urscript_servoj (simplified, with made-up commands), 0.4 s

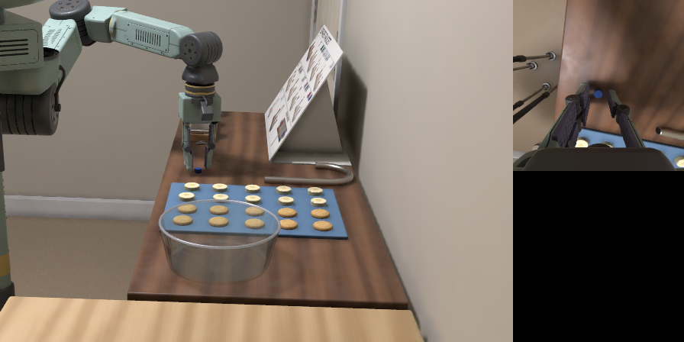R joints -56 108 81 129 71 86 38, 578 -75 29, 0 0 -100, 93 -37 0, 30. Torso joints 616. Base. Camera -300 -1388 558, 59 74 -33, 79 -61 5
servoj([-0.9701, 1.8776, 1.4086, 2.2531, 1.2351, 1.5025, 0.6553])
rq_move(191)
set_torso([0.616])
set_base([0.000, 0.000, 0.0000])

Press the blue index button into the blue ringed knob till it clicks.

servoj([-0.9671, 1.8700, 1.4259, 2.2590, 1.2531, 1.4921, 0.6508])
set_base([0.000, 0.000, 0.0002])
